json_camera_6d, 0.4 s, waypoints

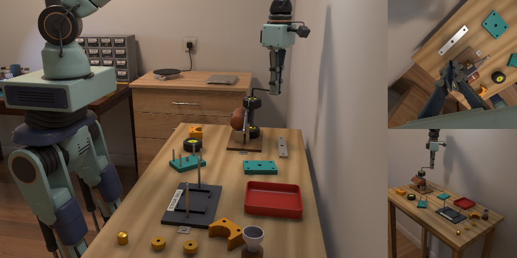R 240 -121 1051, 1 94 34, -61 27 -74, 3. Base. Camera 430, -1 -94 -34
{"arm": {"position": [0.240, -0.121, 1.051], "rotation": [0.789, 0.202, -0.580, -0.614, 0.274, -0.740], "gripper": 0.003}, "base": [0.000, 0.000, 0.000]}

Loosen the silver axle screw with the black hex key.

{"arm": {"position": [0.255, -0.131, 1.079], "rotation": [0.979, 0.058, -0.194, -0.202, 0.341, -0.918], "gripper": 0.000}, "base": [0.000, 0.000, 0.000]}
